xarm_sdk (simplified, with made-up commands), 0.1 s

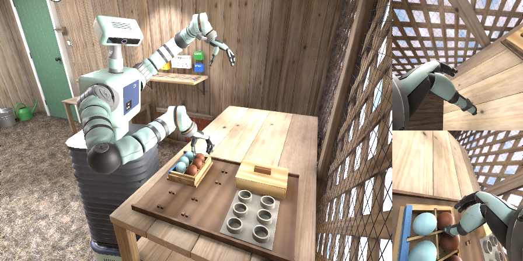R 481 -185 80, 2 -4 -100, 87 50 0, 45, tips 13 10 104, 18 67 105, 3 68 106. L 544 110 387, 0 1 -100, -100 0 0, 81, tips 13 10 103, 18 -89 104, 3 -90 105. Base. Camera 580 -972 550, -14 90 -42, 99 14 -2
right.set_servo_cartesian([480.5, -184.5, 79.7, -179.9, 2.3, 120.0])
right.set_gripper_position(479)
right.move_thumb(12.9, 9.9, 104.4)
right.move_index(18.1, 67.3, 105.1)
right.move_middle(2.9, 68.4, 105.8)
left.set_servo_cartesian([543.9, 109.8, 387.5, -179.9, 0.3, -89.8])
left.set_gripper_position(850)
left.move_thumb(12.7, 10.3, 103.3)
left.move_index(17.8, -89.0, 104.3)
left.move_middle(3.4, -89.5, 105.2)
base.move(0.0, 0.0, 0.0)

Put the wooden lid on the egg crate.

right.set_servo_cartesian([522.0, -198.9, 101.3, -179.9, 5.2, 126.5])
right.set_gripper_position(487)
right.move_thumb(13.1, 9.4, 104.4)
right.move_index(18.1, 68.2, 105.1)
right.move_middle(2.9, 69.3, 105.7)
left.set_servo_cartesian([544.1, 109.9, 387.4, -179.9, 0.3, -89.8])
base.move(-0.1, 0.0, 0.0)
